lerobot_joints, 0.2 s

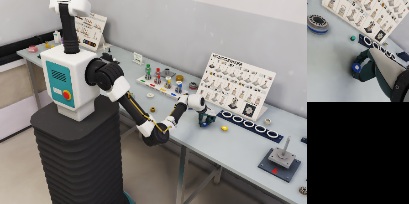R joints 4 40 95 22 -65 30, 464 -482 15, 0 0 -100, 92 -40 0, 31, tips 15 22 125, 24 68 126, 7 69 126, -10 40 65, -21 39 59. Torso joints 391. Base. Camera -822 -894 1017, 72 42 -55, 52 -86 2
{"j1.pos": 3.8, "j2.pos": 39.6, "j3.pos": 95.5, "j4.pos": 22.1, "j5.pos": -64.6, "j6.pos": 30.1, "grip.pos": 32, "thumb_x.pos": 14.9, "thumb_y.pos": 22.5, "thumb_z.pos": 124.9, "index_x.pos": 23.6, "index_y.pos": 67.6, "index_z.pos": 125.8, "middle_x.pos": 6.6, "middle_y.pos": 68.5, "middle_z.pos": 125.6, "ring_x.pos": -9.8, "ring_y.pos": 40.3, "ring_z.pos": 64.9, "little_x.pos": -21.2, "little_y.pos": 39.5, "little_z.pos": 58.6, "t1.pos": 390.5, "forward.pos": 0.0, "left.pos": 0.0, "turn_left.pos": 0.0}

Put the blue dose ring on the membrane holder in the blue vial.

{"j1.pos": 8.3, "j2.pos": 37.7, "j3.pos": 96.2, "j4.pos": 21.0, "j5.pos": -69.3, "j6.pos": 28.5, "grip.pos": 16, "thumb_x.pos": 15.0, "thumb_y.pos": 28.0, "thumb_z.pos": 124.2, "index_x.pos": 23.2, "index_y.pos": 66.4, "index_z.pos": 125.5, "middle_x.pos": 6.6, "middle_y.pos": 66.1, "middle_z.pos": 125.0, "ring_x.pos": -9.9, "ring_y.pos": 40.2, "ring_z.pos": 63.5, "little_x.pos": -21.1, "little_y.pos": 39.4, "little_z.pos": 56.2, "t1.pos": 390.5, "forward.pos": -0.1, "left.pos": -0.2, "turn_left.pos": 0.0}
